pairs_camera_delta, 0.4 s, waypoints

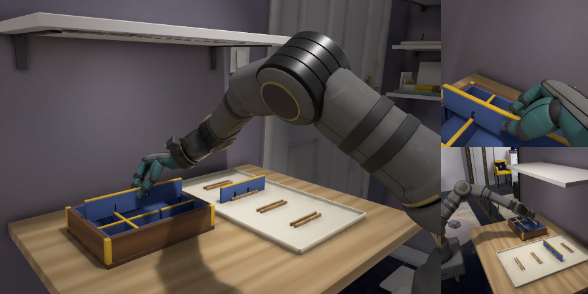R -174 95 772, -49 87 -7, -66 -31 69, 2, tips 13 32 105, 18 46 106, 3 46 106. Base. Camera 360, 3 -97 -23

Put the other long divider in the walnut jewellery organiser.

position x=-1 y=+21 z=+4 grip=-2 thumb thumb_x=+0 thumb_y=+8 thumb_z=-3 index index_x=+0 index_y=-4 index_z=-1 middle middle_x=+0 middle_y=-4 middle_z=-1 | base forward=+0 left=+0 turn_left=+0.0
